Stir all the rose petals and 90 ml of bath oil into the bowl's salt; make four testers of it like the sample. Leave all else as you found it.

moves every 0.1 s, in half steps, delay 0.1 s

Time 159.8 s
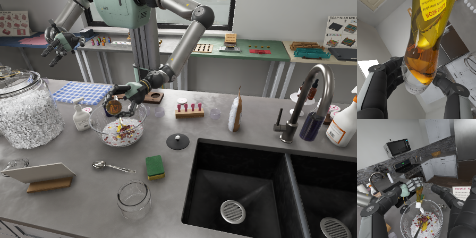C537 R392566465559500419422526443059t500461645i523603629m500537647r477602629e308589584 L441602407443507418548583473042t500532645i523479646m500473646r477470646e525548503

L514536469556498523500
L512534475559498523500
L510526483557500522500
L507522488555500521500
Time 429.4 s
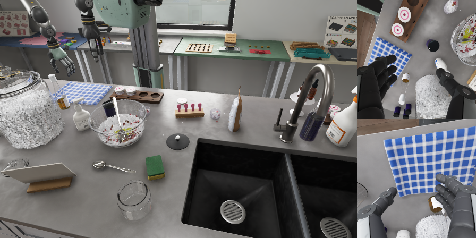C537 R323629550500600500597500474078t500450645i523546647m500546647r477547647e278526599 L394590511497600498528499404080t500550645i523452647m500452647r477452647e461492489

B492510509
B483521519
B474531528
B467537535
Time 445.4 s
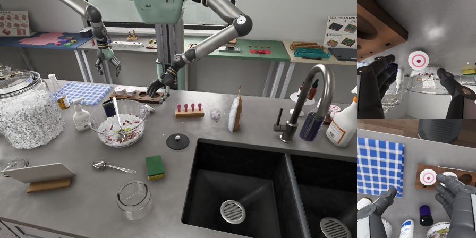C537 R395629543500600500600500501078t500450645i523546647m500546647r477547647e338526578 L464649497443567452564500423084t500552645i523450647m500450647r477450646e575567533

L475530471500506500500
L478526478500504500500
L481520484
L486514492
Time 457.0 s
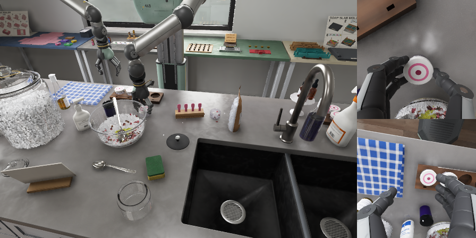C537 R395629543500600500600500501078t500450645i523546647m500546647r477547647e338526578 L450655484501600506577503436054t500540644i523477646m500469646r477478646e503551516

hold
hold
L505516503
L505506503
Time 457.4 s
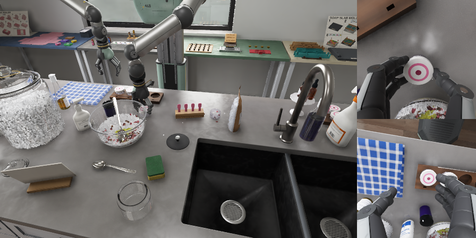C537 R394629543500600500600500501078t500450645i523546647m500546647r477547647e338526578 L450655484501600506577503436054t500540644i523477646m500468646r477478646e503551516

L505486503
L505462503
L502438508498502499500e511452490
L499428518497506501500e505430487
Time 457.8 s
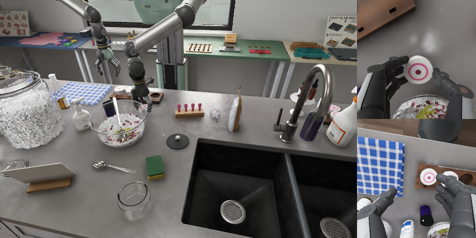C537 R394629542500600500600500501078t500450645i523546647m500546647r477547647e338526578 L450648484502600506576503436054t500540644i523477646m500468646r477478646e506546514

L493442540499516502500e505438491
L488462560499524502500
L483478573499532502500
L481484577497534501500
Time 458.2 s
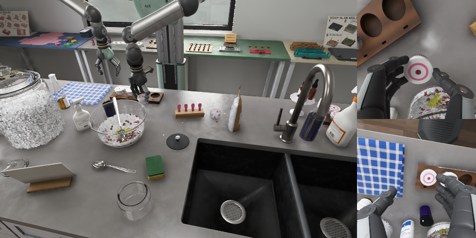C537 R394629543500600500600500501078t500450645i523546647m500546647r477547647e338526578 L446639496501600504564503423054t500540644i523477646m500468646r477478646e509536512

L479484580497536501500
L479484583499536502500
L479484583499536502500
L481484579498534503500e475484506
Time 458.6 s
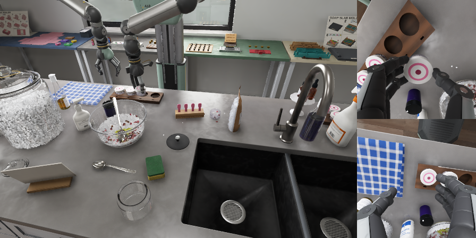C537 R394629543500600500600500501078t500450645i523546647m500546647r477547647e338526578 L441636513502600502541501409054t500540644i523477646m500468646r477478646e506533513

Re502500497 L481484577498532503500
L482488571499530502500
L489492551500524500500
L491490532499514502500
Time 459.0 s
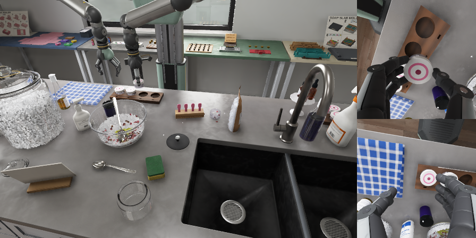C537 R394629543500600500600500501078t500450645i523546647m500546647r477547647e338526578 L437633528500600500520500402054t500540644i523477646m500468646r477478646e501531514

L500498516500506500500
L503498506
hold
hold
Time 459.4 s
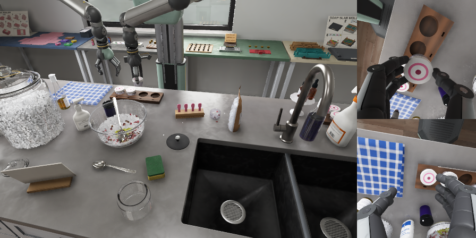C537 R394629543500600500600500501078t500450645i523546647m500546647r477547647e338526578 L436633529500600500517500401054t500540644i523477646m500468646r477478646e500531515

hold
hold
hold
L502498501
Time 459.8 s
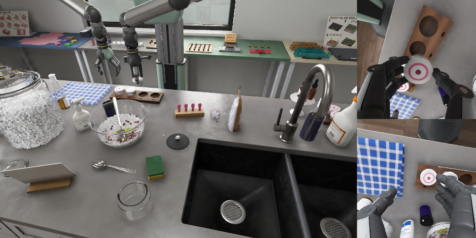C537 R394629543500600500600500501078t500450645i523546647m500546647r477547647e338526578 L436633529501600501517500401054t500540644i523477646m500468646r477478646e500531515

hold
hold
L501500503
hold
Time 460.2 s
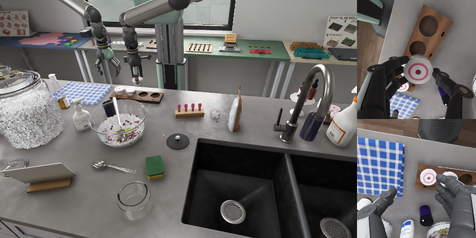C537 R394629543500600500600500501078t500450645i523546647m500546647r477547647e338526578 L436633529501600501517500401054t500540644i523477646m500468646r477478646e500531515

L503502502
L506508501499500497500e490500506
L510520503499500490500e474508508
L510534506500500484500e456512516
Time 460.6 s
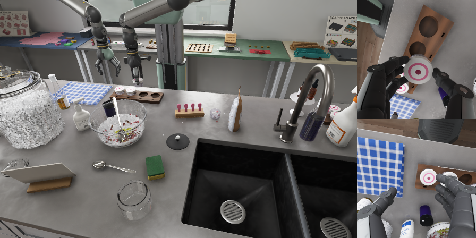C537 R394629543500600500600500501078t500450645i523546647m500546647r477547647e338526578 L437636529504600500517500401054t500540644i523477646m500468646r477478646e497532516

L512544507499500481500e447514523
L515546506500500479500e450520526
L513546505500500484500
L508538502500500493500
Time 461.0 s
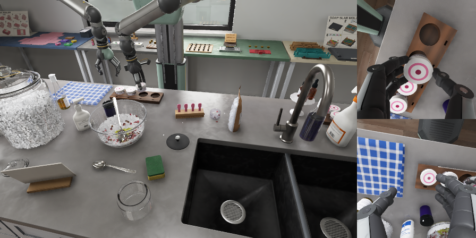C537 R394629543500600500600500501078t500450645i523546647m500546647r477547647e338526578 L439646530518598501517498401054t500540644i523477646m500468646r477478646e487536520

L502526501
L496514500
L496506502500500504500
L501506503497500512500
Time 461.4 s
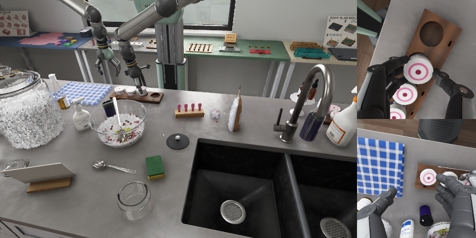C537 R395629543500600500600500501078t500450645i523546647m500546647r477547647e338526578 L439650530518598501517498402054t500540644i523477646m500468646r477478646e486539521

L504510505497500517500
L507514504498500515500
L508512502499500513500
L507510504499500509500
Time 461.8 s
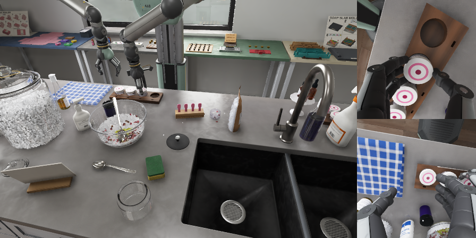C537 R394629543500600500600500501078t500450645i523546647m500546647r477547647e338526578 L440653530508600499517498402054t500540644i523477646m500468646r477478646e493541518

L505506503
L503504502499500502500
hold
hold
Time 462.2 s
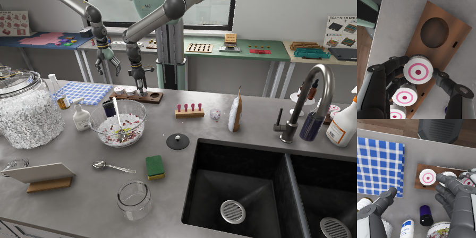C537 R394629543500600500600500501078t500450645i523546647m500546647r477547647e338526578 L440653530506600499517498402054t500540644i523477646m500468646r477478646e494541517

hold
L502502504t500483498i500509498m500508499r500509498
L502500504t500501500i500501500m500501500r500501500
Li500499500m500499500r500499500
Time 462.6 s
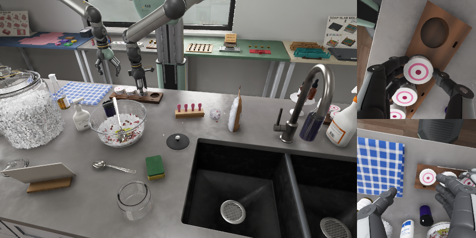C537 R394629543500600500600500501078t500450645i523546647m500546647r477547647e338526578 L440653530506600499518498402056t500541644i523477646m500468646r477478646e494541517

hold
Lt500499500i500499500m500499500r500499500
L503498502t500499500i500499500m500498500r500498500
L503488502t500503500i500494500m500495500r500494500
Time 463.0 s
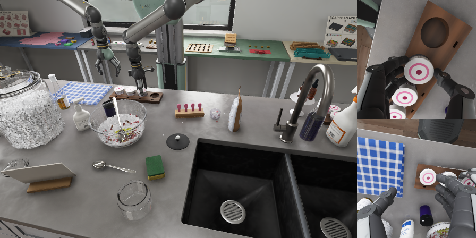C537 R394629543500600500600500501078t500450645i523546647m500546647r477547647e338526578 L440653530506600499517498402059t500543644i523475646m500467646r477476646e494541517

L503474502t500508500i500485500m500492500r500485500
L503454502t500511501i500479500m500489501r500479500
L504436500t500511500i500481500m500489500r500480500
L503426499t500506500i500489500r500488500
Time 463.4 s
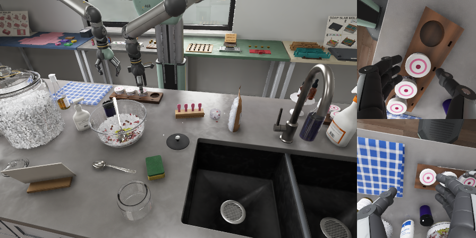C537 R394629543500600500600500501078t500450645i523546647m500546647r477547647e338526578 L440646531506600499517498402075t500550645i523459647m500458647r477460647e496537517

L503424499t500502500m500496500
L502440501t500499500e504456500
L503458502t500498500
L503480502t500497500
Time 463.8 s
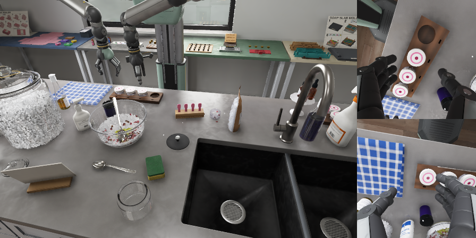C537 R394629543500600500600500501078t500450645i523546647m500546647r477547647e338526578 L440631530505600499517498402084t500553645i523452647m500452647r477452647e498526516

L502492501t500497500
Lt500497500
hold
L503500502
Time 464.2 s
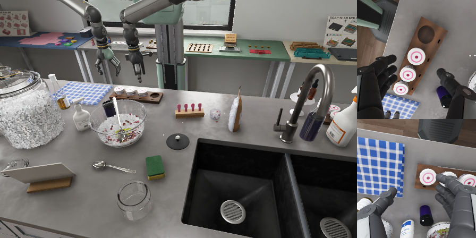C537 R394629543500600500600500501078t500450645i523546647m500546647r477547647e338526578 L440630530506600499517498402081t500551645i523452647m500452647r477452647e498525516

hold
L503500502
L503500502
hold
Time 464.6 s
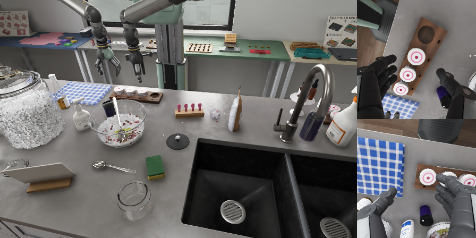C537 R394629543500600500600500501078t500450645i523546647m500546647r477547647e338526578 L440630530506600499517498402081t500550645i523452647m500452647r477452647e498525516

hold
B500502501
B500507503
B500514505
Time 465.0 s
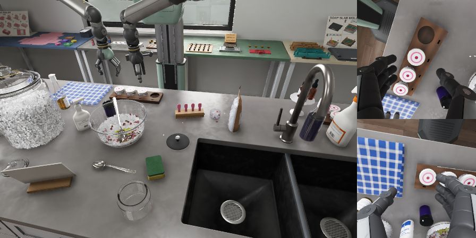C537 R395629542500600500600500502078t500450645i523546647m500546647r477547647e340526577 L441631530506600499518498402081t500550645i523452647m500452647r477452647e500526515

B500522508
B499530511
B499537513
B499543515
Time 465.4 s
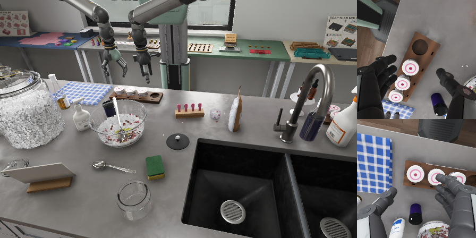C537 R411629537500600500600500505078t500450645i523546647m500546647r477547647e354526570 L457631527506600499521498402081t500550645i523452647m500452647r477452647e516525514

B499549517
B499553519
B499558522
B499561523
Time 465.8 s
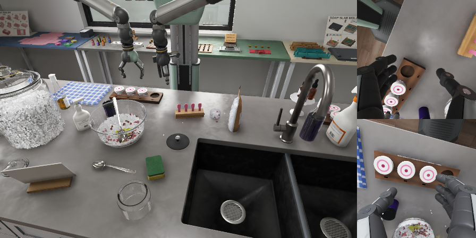C537 R439629530500600500599500511078t500450645i523546647m500546647r477547647e380526559 L485631522506600499527498404081t500550645i523452647m500452647r477452647e546525512

B498565524
B498569525
B498570525
B498569525
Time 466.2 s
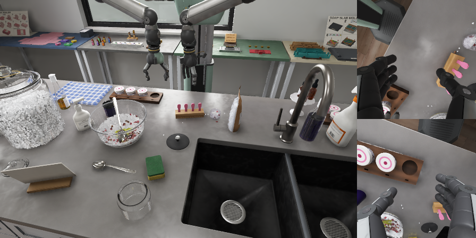C537 R476629522500600500598500518078t500450645i523546647m500546647r477547647e415526547 L523631518506600500534498406081t500550645i523452647m500452647r477452647e583525513

B498570526
B499569526
B499567524
B498566524
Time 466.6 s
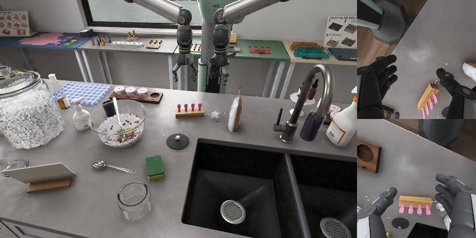C537 R514629517500600500597500526078t500450645i523546647m500546647r477547647e451526538 L561631516506600500541498409081t500550645i523452647m500452647r477452647e622526517

B498562523
B499558522
B499553519
B499548517
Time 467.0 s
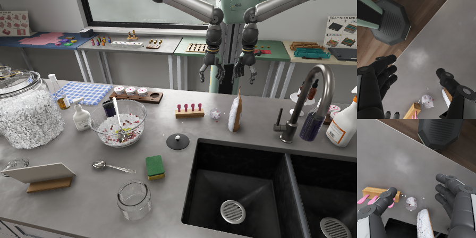C537 R548629516500600500595500532078t500450645i523546647m500546647r477547647e483526532 L595630518505600501547498412081t500550645i523452647m500452647r477452647e654526522

B499542515
B499535513
B499529511
B500522508
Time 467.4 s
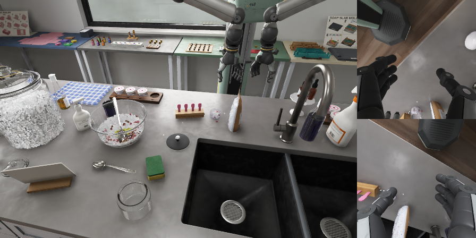C537 R568629516500600500593500536078t500450645i523546647m500546647r477547647e503526529 L615631520505600501551498414081t500550645i523452647m500452647r477452647e675526527

B500514505
B500507503
hold
hold
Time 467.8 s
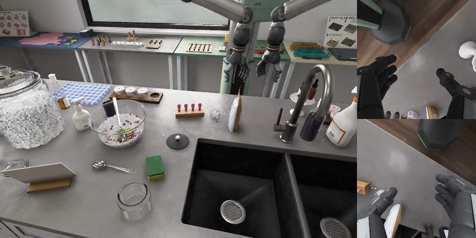C537 R573629516500600500593500537078t500450645i523546647m500546647r477547647e508526529 L620631521505600501552498414081t500550645i523452647m500452647r477452647e680526528

hold
hold
hold
L516498512t500501500i500499500m500499500r500499500
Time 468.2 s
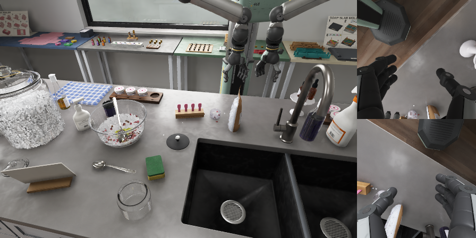C537 R572629516500600500593500537078t500450645i523546647m500546647r477547647e507526529 L619631521506600501551498414081t500550645i523452647m500452647r477452647e679526528

L529498526t500504500i500495500m500496500r500495500
L549498543499502502500t500507500i500493500m500493500r500493500
L567498555501504503500t500506500
L585498549501504503500
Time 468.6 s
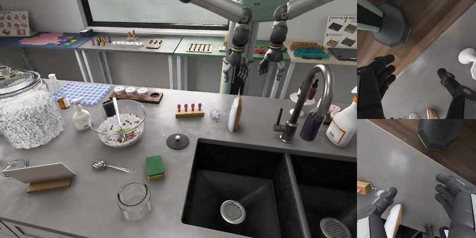C537 R573629516500600500593500537078t500450645i523546647m500546647r477547647e507526529 L629630529505600501550498414091t500555645i523447647m500446647r477447647e690525529

L592498533499504502500
L594500506499504502500e587488525
L597500485502504501500
L599498470
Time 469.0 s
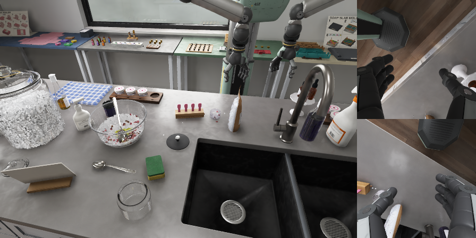C537 R573629516500600500593500537078t500450645i523546647m500546647r477547647e507526529 L650631531503600500548499412094t500556645i523446647m500445647r477446647e710523535

L601498462500502500500
L602500460500502500500
L599500458499504502500e571492546
R501498503 L591504451e554494538
